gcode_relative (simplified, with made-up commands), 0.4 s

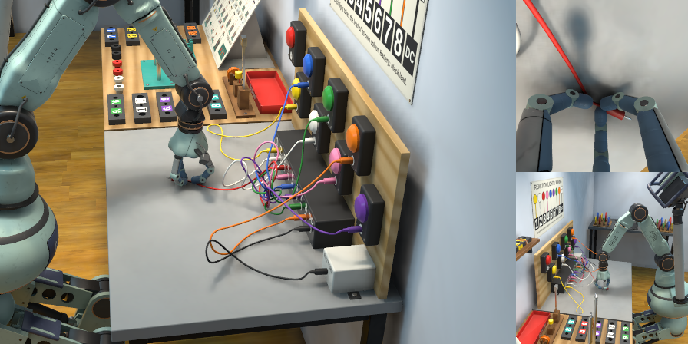R 354 78 3, -10 1 -100, -97 20 10, 10, tips 0 -23 132, 8 1 135, -8 2 135. Base. Camera 202 -1495 988, 18 84 -52, 98 -19 4

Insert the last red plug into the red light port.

G91 G1 X-0.3 Y5.1 Z18.4 A0.2 B-0.1 C-8.4 S8.4
